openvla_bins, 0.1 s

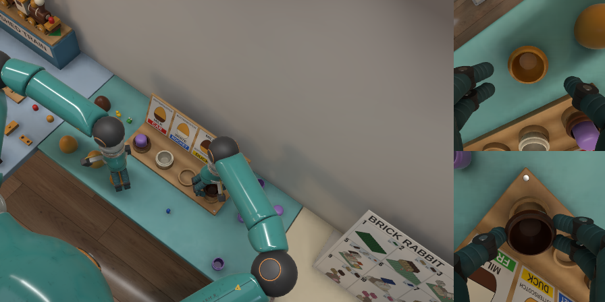R -39 104 1226, -13 44 89, -97 11 -20, 44, tips 0 -31 145, 12 30 146, -12 31 146. L -302 56 1217, -13 43 89, -34 -87 37, 71, tips 0 44 146, 12 -43 147, -12 -44 147. Base. Camera 1216, 13 -43 -89

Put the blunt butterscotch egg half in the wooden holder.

128 128 128 128 128 128 59 128 128 128 128 128 128 128 128 128 128 128 128 128 128 128 144 128 128 128 128 128 128 128 128 128 128 128 128
